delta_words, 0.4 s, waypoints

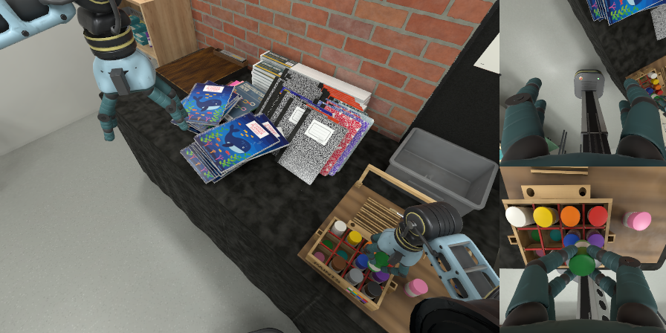R 345 634 202, 1 100 0, 75 -1 -66, 11, tips 19 -14 129, 19 13 129, -19 14 129, -19 -15 129. L -192 293 343, 0 100 0, 98 0 21, 112, tips 19 66 131, 19 -66 131, -19 -66 131, -19 66 131. Base. Camera 779, 0 78 63, 100 0 0

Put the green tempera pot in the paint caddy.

R left 77 down 15 away 75 tipleft 1 close 11t499511495i500482491m500481491r500519491 L right 0 B500500500
